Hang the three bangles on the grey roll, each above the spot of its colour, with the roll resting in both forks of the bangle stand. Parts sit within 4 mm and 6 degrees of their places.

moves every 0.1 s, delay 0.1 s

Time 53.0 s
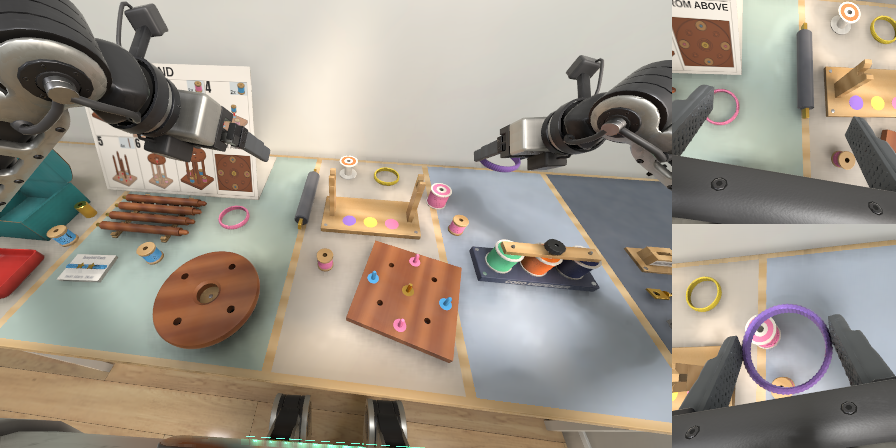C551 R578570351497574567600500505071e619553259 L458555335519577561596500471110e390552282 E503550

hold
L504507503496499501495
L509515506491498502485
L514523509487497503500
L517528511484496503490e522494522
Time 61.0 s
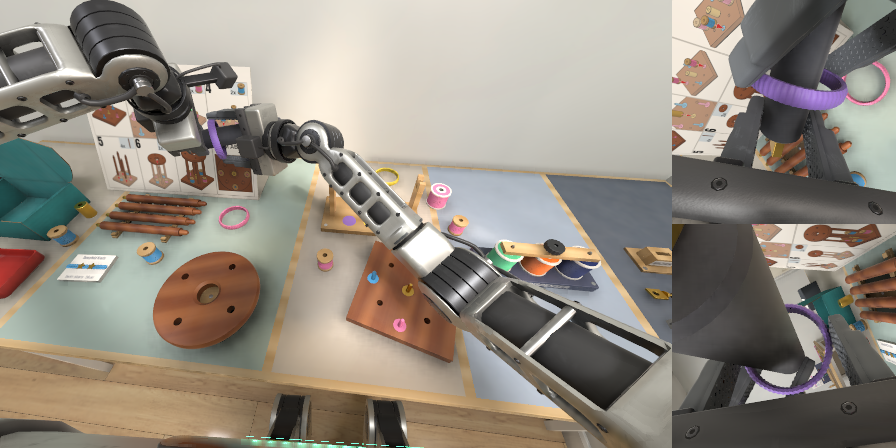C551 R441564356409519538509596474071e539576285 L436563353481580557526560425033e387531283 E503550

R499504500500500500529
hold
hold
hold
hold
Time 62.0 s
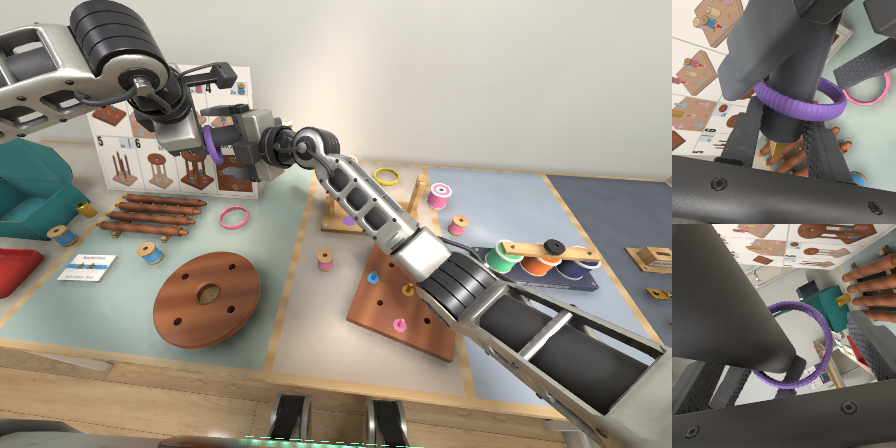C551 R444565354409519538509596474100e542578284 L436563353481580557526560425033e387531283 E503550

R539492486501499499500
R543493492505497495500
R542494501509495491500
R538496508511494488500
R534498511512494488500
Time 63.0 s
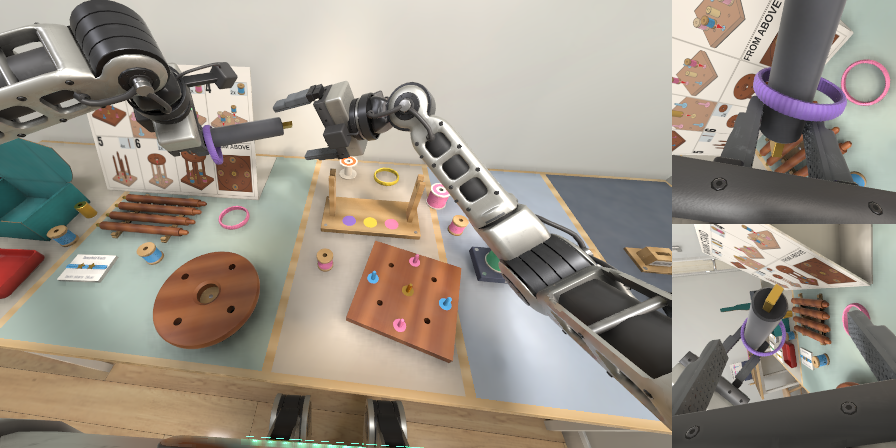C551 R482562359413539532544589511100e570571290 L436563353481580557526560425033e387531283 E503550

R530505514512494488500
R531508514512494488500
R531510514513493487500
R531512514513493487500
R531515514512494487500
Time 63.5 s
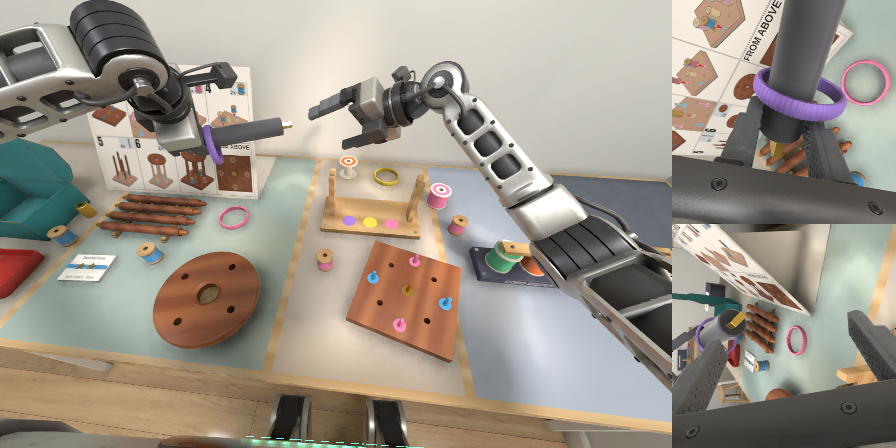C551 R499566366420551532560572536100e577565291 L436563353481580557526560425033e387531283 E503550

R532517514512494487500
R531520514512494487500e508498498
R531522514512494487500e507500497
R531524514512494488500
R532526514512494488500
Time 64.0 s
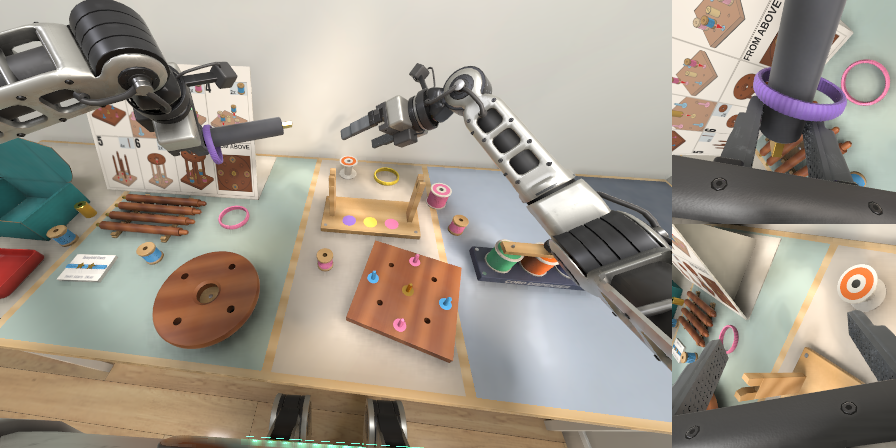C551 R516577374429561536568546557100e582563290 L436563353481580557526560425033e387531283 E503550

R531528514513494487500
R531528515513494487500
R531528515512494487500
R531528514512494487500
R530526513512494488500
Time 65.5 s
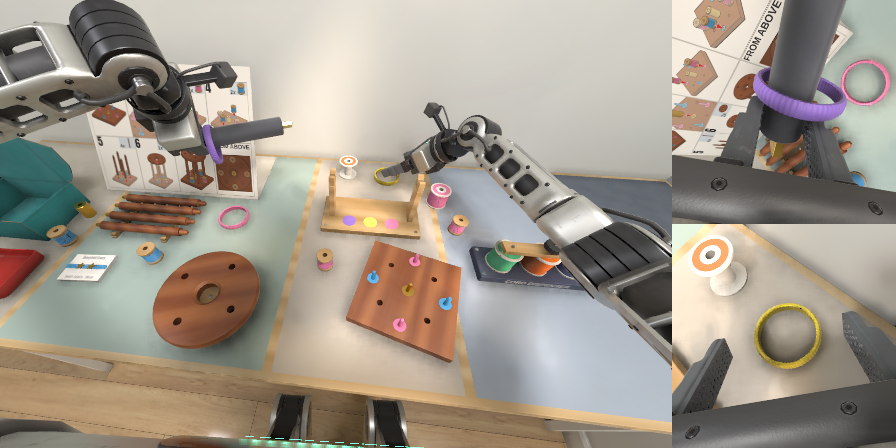C551 R537604387450569552573500569092e584566288 L436563353480580557526560425033e387531283 E503550

R491523508500506500500
R493518507
R495513505
R497508503
R499504502
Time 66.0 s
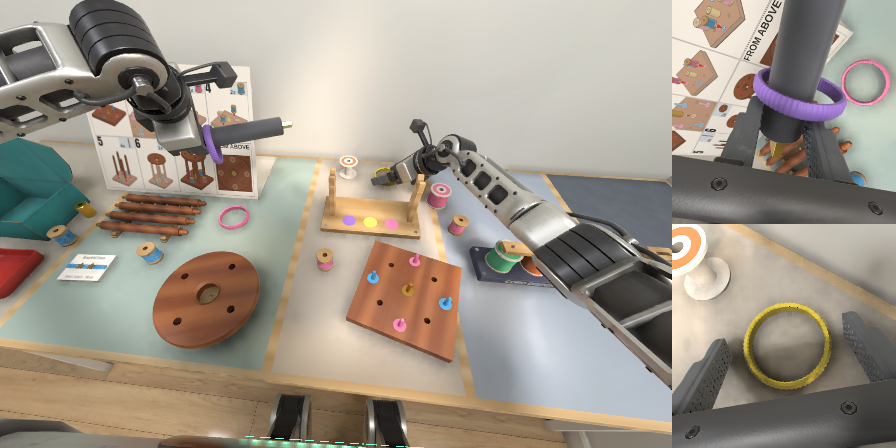C551 R535612389452569554575500566092e577568289 L436563353481580557526560425033e387531283 E503550

hold
hold
R500500500500500500475
hold
hold
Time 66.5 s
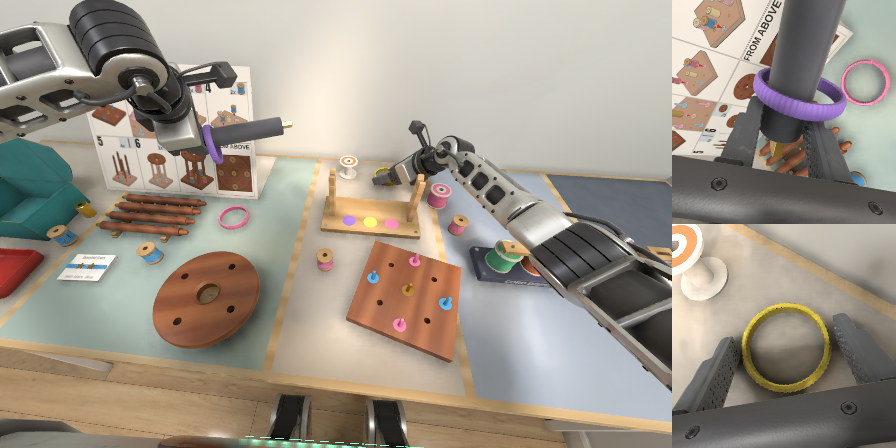C551 R534612390452569555575500566071e577568290 L436563353481580557526560425033e387531283 E503550

hold
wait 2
R500491500499501501500
R499480499498501503500
R496470498494503508500
R493468496490505512500
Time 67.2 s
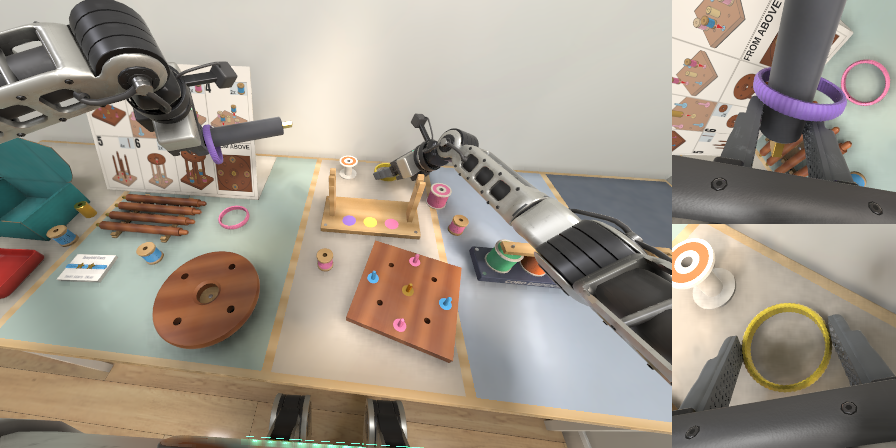C551 R534605389450568553577507564071e579566290 L436563353481580557526560425033e387531283 E503550

R488471495489506514500
R483476493489506515500
R480481492488506515500
R479483491488506515500
R479483491489506515500
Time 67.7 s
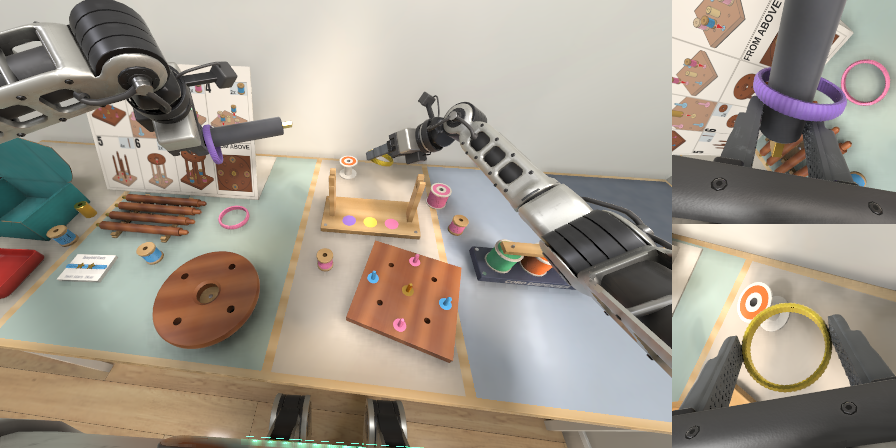C551 R524592385436563545576543548071e578564291 L436563353481580557526560425033e387531283 E503550

R479484491489506515500
R480483492489506514500e493505499
R479483491489505514500
R479483491489506515500
R480483492488506515500
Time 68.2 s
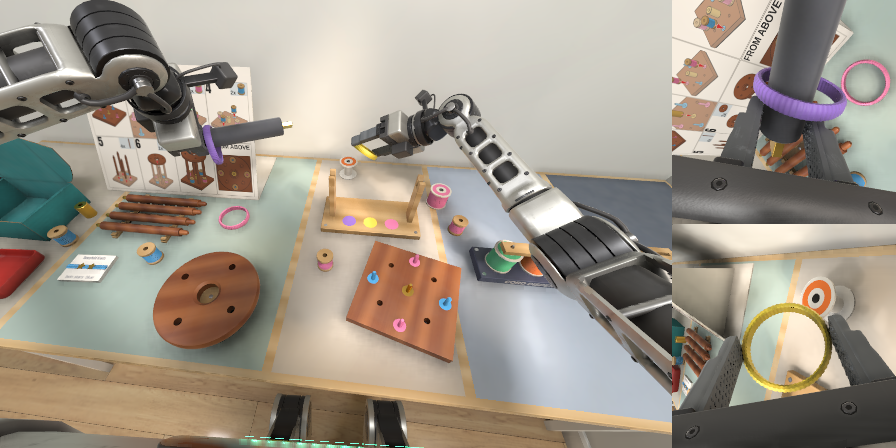C551 R514584381426554541566568531071e576567291 L436563353481580557526560425033e387531283 E503550

R480483492488506515500
R479482492489506515500
R480483492489506515500
R480483492489506514500
R480482493489506514500
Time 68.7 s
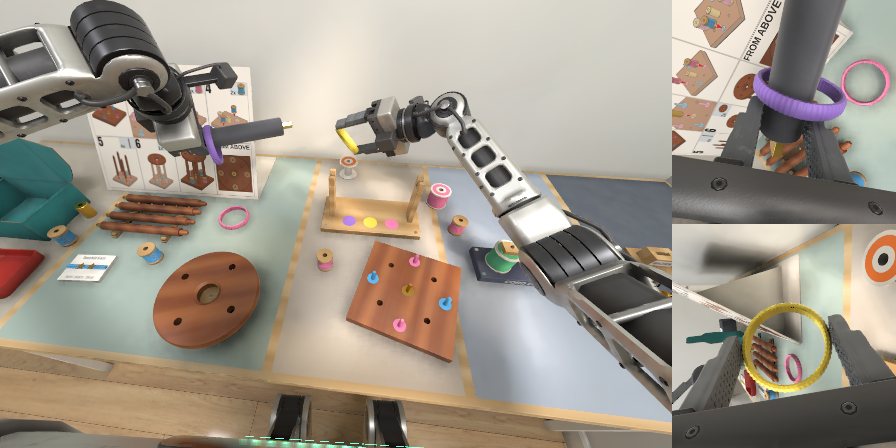C551 R503575377418541540547588507071e573570289 L436563353481580557526560425033e387531283 E503550

R480481493489506515500
R481482492488506515500
R480483492488506515500
R478483492489506515500
R477486492489506514500
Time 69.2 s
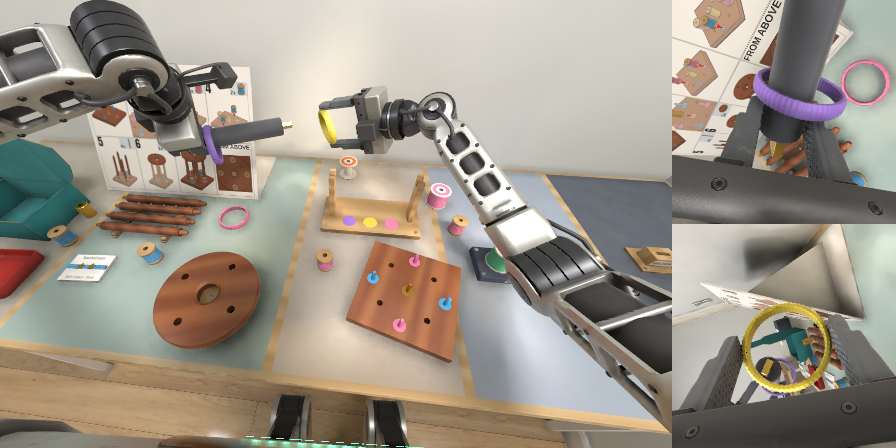C551 R492565373413526542521596483071e569574288 L436563353481580557526560425033e387531283 E503550

R478490492492504511500
R480496493495502507500
R488499496
R496500498499501501500
hold
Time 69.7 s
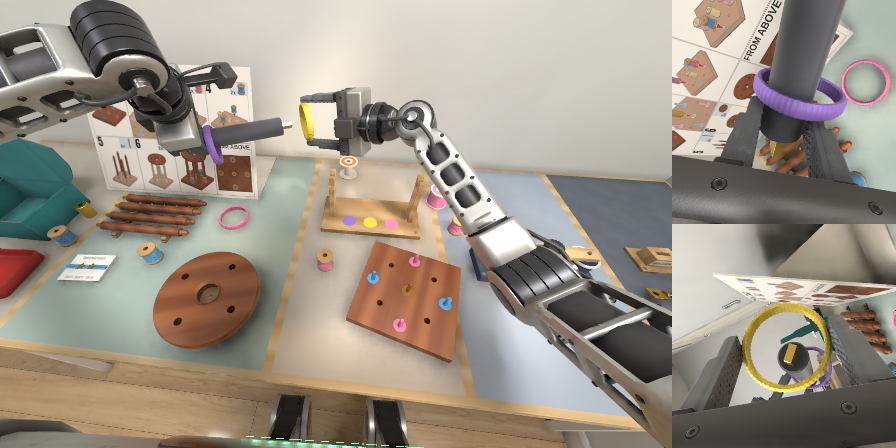C551 R484562370412520544508596474071e565576286 L436563353481580557526560425033e387531283 E503550

hold
R493501498
R484501495500499499500
R472501491
R465500488
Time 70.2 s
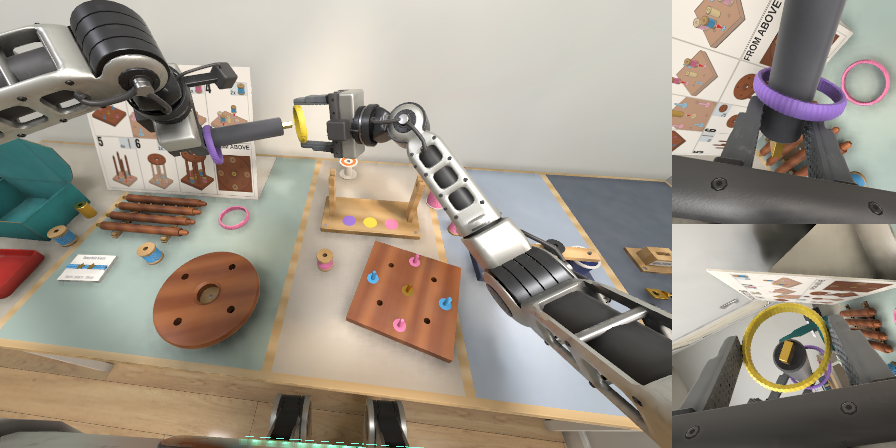C551 R478563368412520544509596474071e562577287 L436563353480580557526560425033e387531283 E503550

R462501486
R462501486
R462502487e475504498
R465502488
R473503491
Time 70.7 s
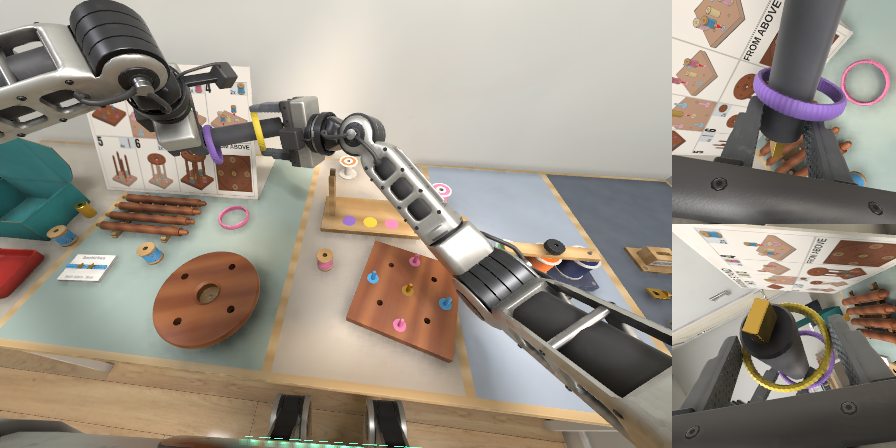C551 R458563361412520544509596474071e551578286 L436563353480580557526560425033e387531283 E503550

R482504493
R490505496
R497505499500500500529
hold
hold
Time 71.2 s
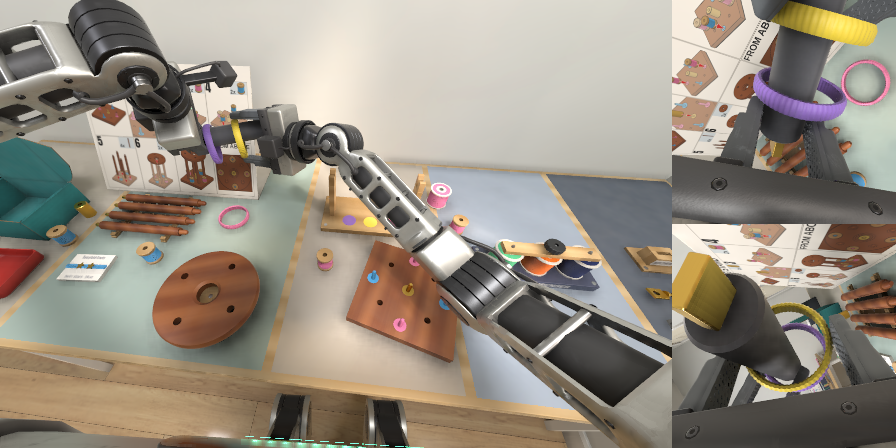C551 R453565359412520544509596474100e547578285 L436563353481580557526560425033e387531283 E503550

hold
hold
hold
hold
hold
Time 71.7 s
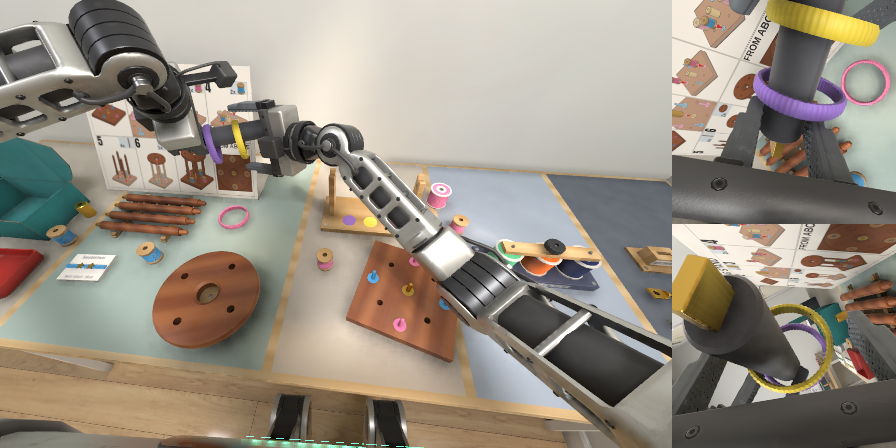C551 R453565359412520544509596474100e547578285 L436563353481580557526560425033e387531283 E503550

hold
hold
hold
hold
R508498496
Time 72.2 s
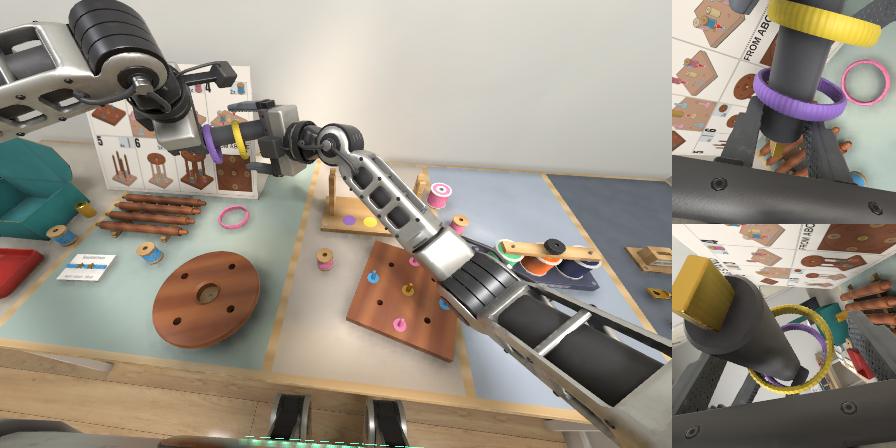C551 R453565359412520544509596474100e547578285 L436563353481580557526560425033e387531283 E503550

R518496491
R530494485
R534492482502499499500
R525496484506497495500
R510500488510494491500 L499499499
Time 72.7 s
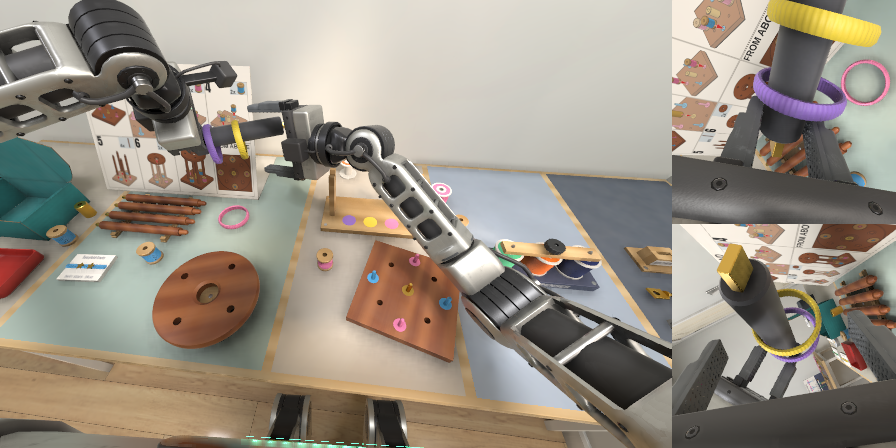C551 R466563352412521543513597478100e559583282 L436563353481580557526560425033e386531283 E503550

R497504493512491488500 L493497496500499500500
R492505496513491488500 L485493492500497500500
R490506497513492488500 L476489486500495500500
R489506497513492488500 L469486482500493500500
R488507497513491488500 L466485480500493500500
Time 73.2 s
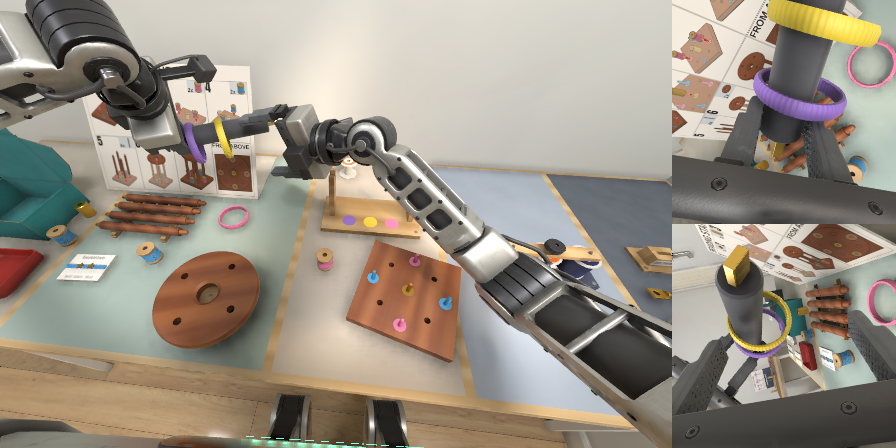C551 R462565350412532536535593504100e561577287 L427559347476580556531560427033e381530276 E503550

R489507498513491488500 L465485480500493500500
R490508498513492488500 L465485480500492500500
R490509498512492489500 L467486481500493500500
R490511498512492489500 L474488485500495500500
R490512498513492488500 L482492490500496500500
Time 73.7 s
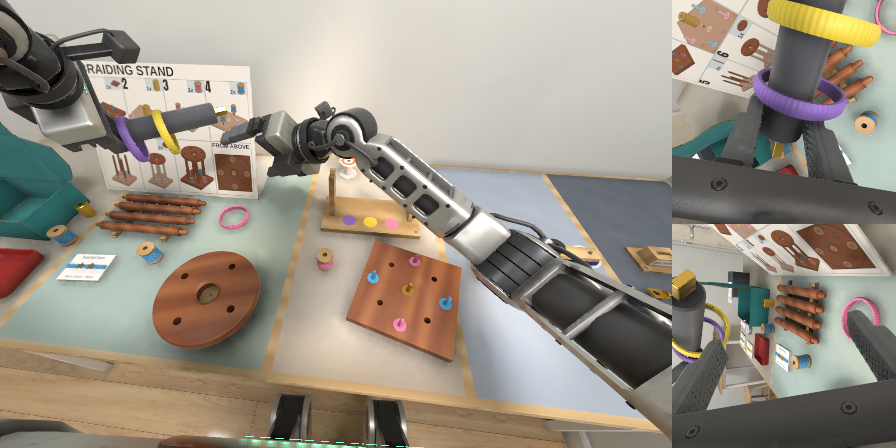C551 R457570349415543531552580531100e558571291 L409552337470580552540560431033e374528262 E503550

R490513498513492488500 L492496495
R490514499513492488500
R490515499513492488500
R490517498512492488500
R490518499512492488500
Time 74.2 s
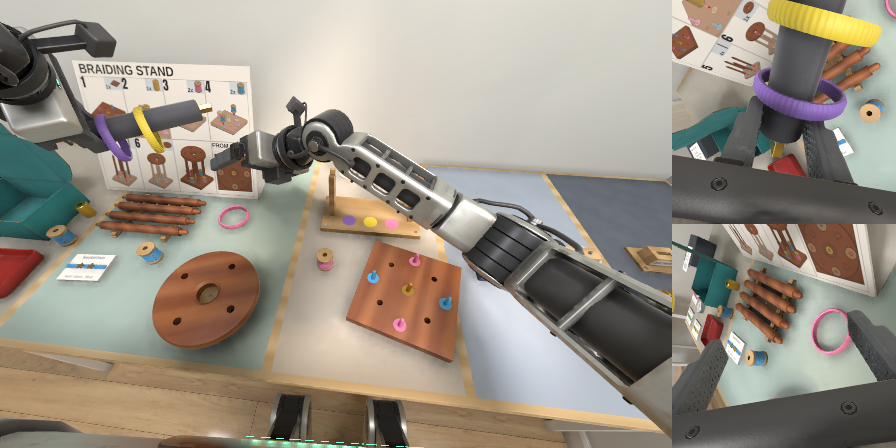C551 R451578348421554530560556556100e554567294 L407551336469580552541560431033e374528261 E503550

R490519499513492489500
R490519498513492489500
R491520499513492488500
R490520499513492488500
R490521499513492488500
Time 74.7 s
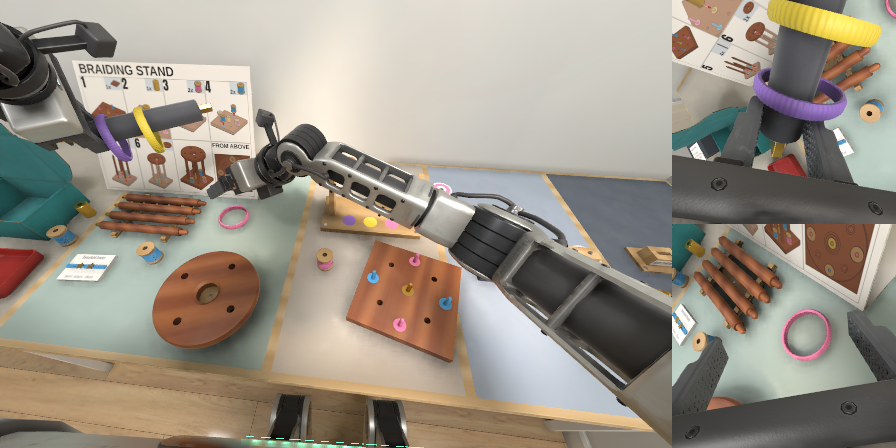C551 R446589347429563533559527576100e548564295 L407551336469580552541560431033e374528261 E503550

R490520499512492489500
R491519499512493489500
R493516500510494491500
R495511499507495494500
R498506500503498497500
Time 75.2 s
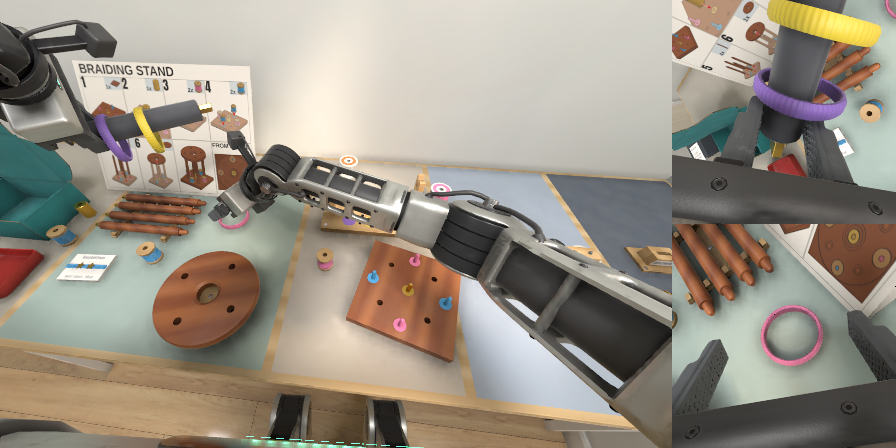C551 R442598347437568537552501586100e542562295 L407551336469580552541560431033e374528261 E503550

hold
R500500500500500499500
hold
R500500500500500500500
R500501500500500501496
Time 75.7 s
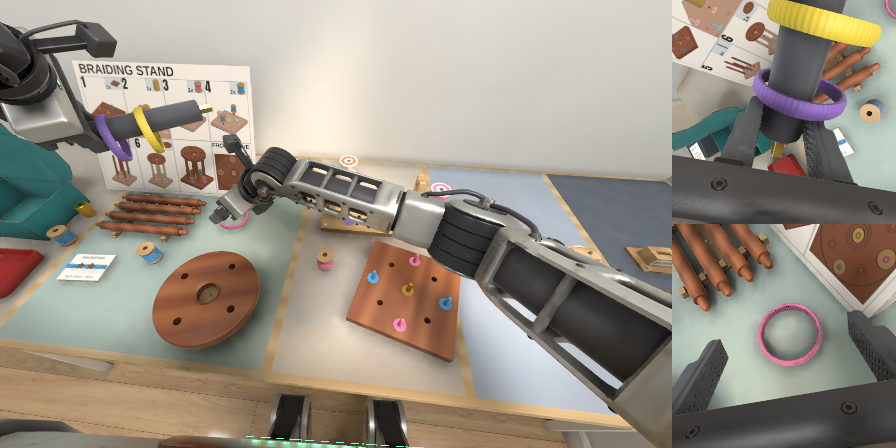C551 R441598347437568537551500586100e541562295 L407551336469580552541560431033e374528261 E503550

R498507501500502500500
R495513503500504500496
R491520504500505500500
R490524506500505500500
R491521506
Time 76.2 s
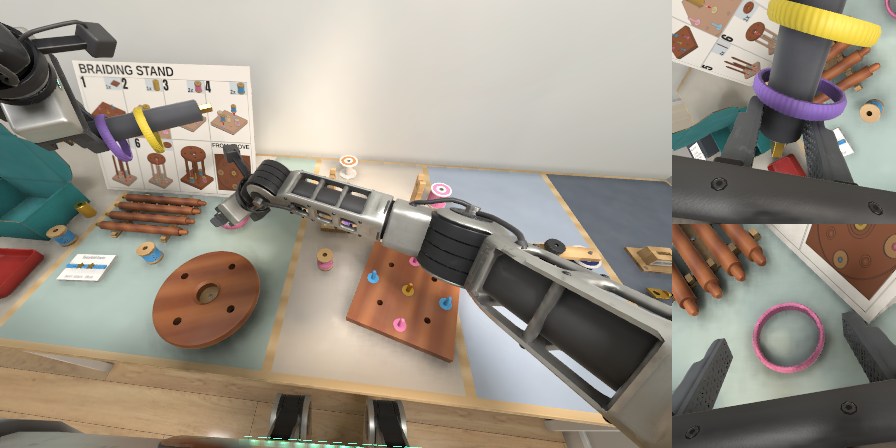C551 R438606349440568541557500582092e535564293 L407551336469580552541560431033e374528261 E503550

R493516505
R495512503
R496508502
hold
hold
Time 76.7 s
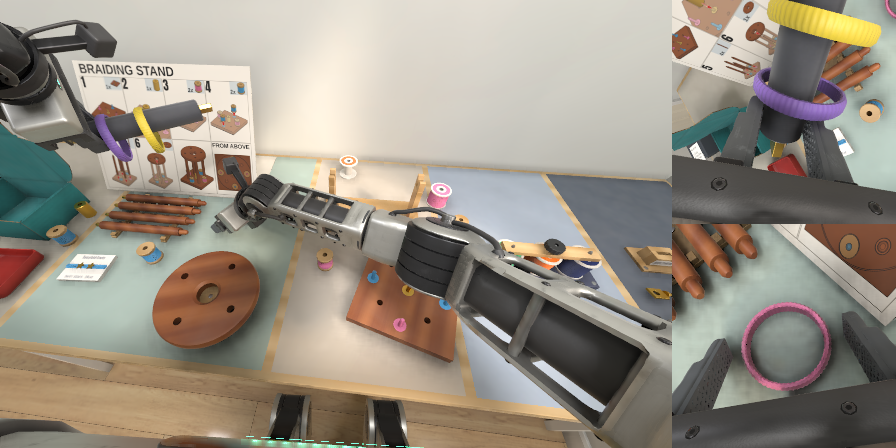C551 R436612350440568542557500582092e530564290 L407551336469580552541560431033e374528261 E503550

R500500500
R500500500500500500475
R500500500
hold
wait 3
R500490500499501501500
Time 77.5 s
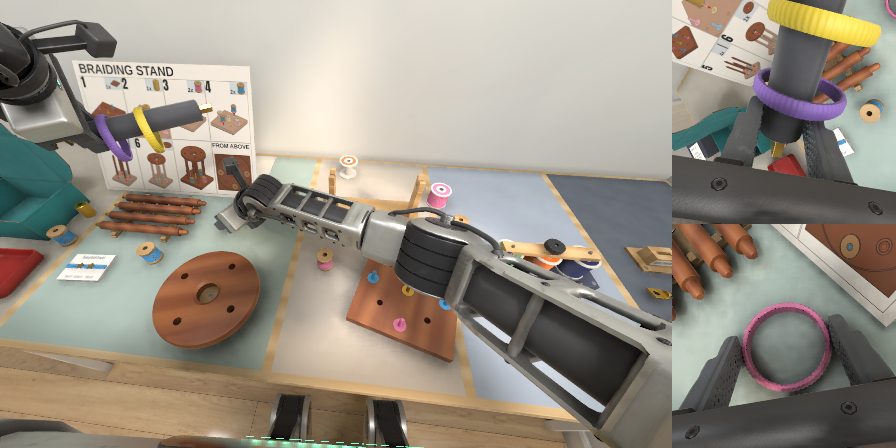C551 R436612351440568542557500582071e530565290 L407551336469580552541560431033e374528261 E503550

R500479500497501503500
R503469500493503506500
R508464501488505509500
R514463503486506511500
R519465504485506512500
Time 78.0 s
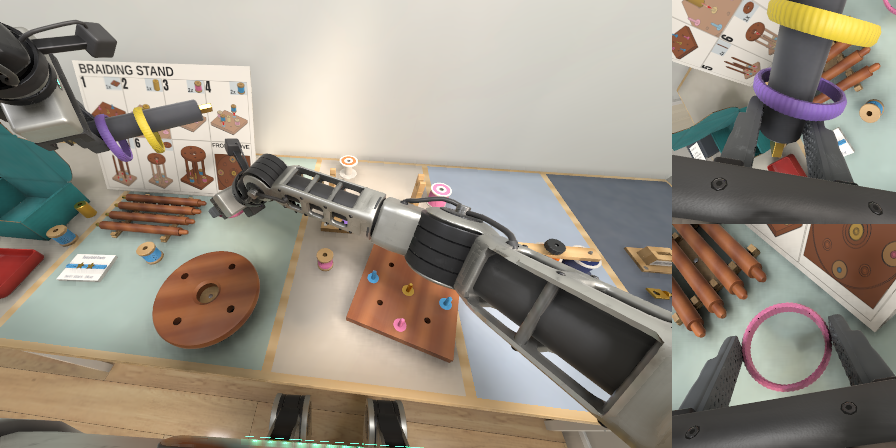C551 R438598351435567537561516578071e537562294 L407551336469580552541560431033e374528261 E503550

R523467505485506512500
R525468506485506512500
R525469506486507512500
R523470506486507512500
R521471506485506511500
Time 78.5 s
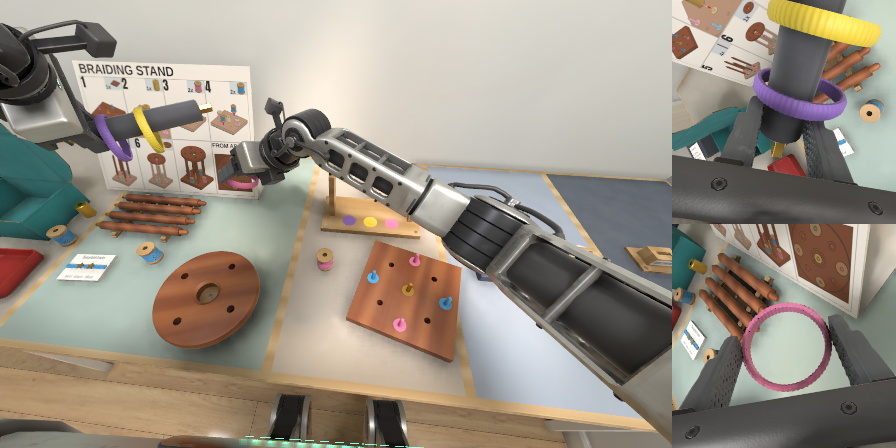C551 R450581354425560528562549561071e550562297 L407551336469580552541560431033e374528261 E503550

R518473507485506511500
R515474507486506512500
R512476507486506512500
R509478507486506512500
R506480508486507512500
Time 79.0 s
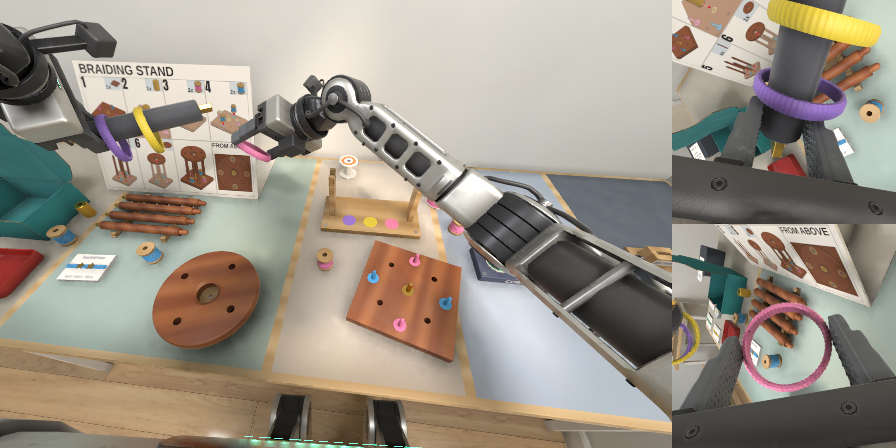C551 R459567357416549522554575537071e555561297 L407551336469580552541560431033e374528261 E503550

R502482508485507511500
R499483508485506511500
R496483508486506512500
R495485509486507512500
R495486509486507512500
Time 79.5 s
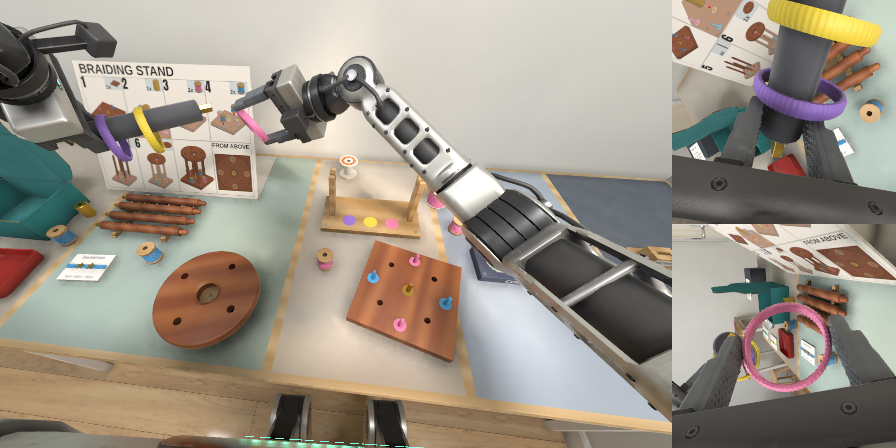C551 R459557362409536521538592509071e552561297 L407551336469580552541560431033e374528261 E503550

R494486508486506512500
R491487507486506511500
R488489504486506511500
R485492498490505509500
R485497493493503506500
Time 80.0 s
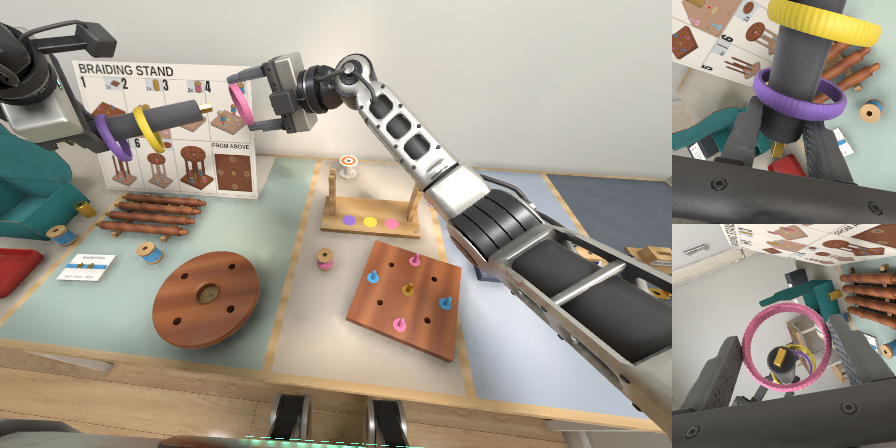C551 R454551365406522524518597481071e547561296 L407551336469580552541560431033e374528261 E503550

R490499494
hold
hold
R500500500
R499500499
R494500496500501500500
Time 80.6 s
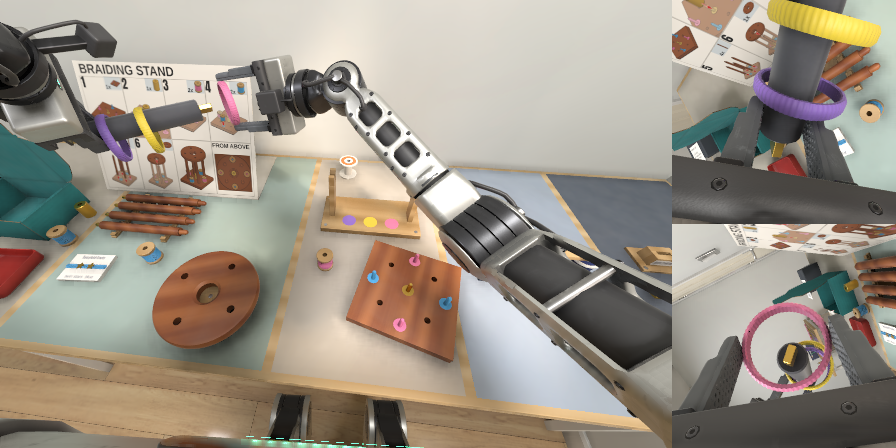C551 R451550363405520525514596477071e546562296 L407551336469580552541560431033e374528261 E503550

R488500492
R480501487
R473501484
R471502483
R473503483
